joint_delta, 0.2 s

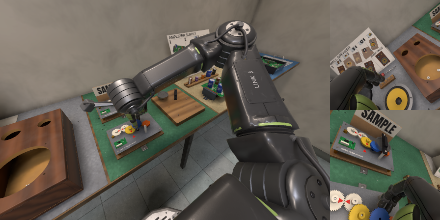R joints 120 32 -111 124 -105 88 -67, 429 -125 74, -2 -3 -100, 92 -39 0, 22, tips 15 26 124, 24 64 125, 6 63 124, -10 43 57, -22 41 52. L joints 39 125 15 112 129 -90 26, 249 347 353, 0 0 -100, -100 0 0, 96, tips 15 12 123, 21 -106 124, 4 -106 125, -13 -107 122, -28 -104 102. Torso joints 278. Base. Head -33 42. Camera 90 -44 433, 62 -40 -67, -54 -84 0

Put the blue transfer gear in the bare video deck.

R496501503494513497491485t501513497i499493498m499494498r500499499l500500500 B500500500 E501500
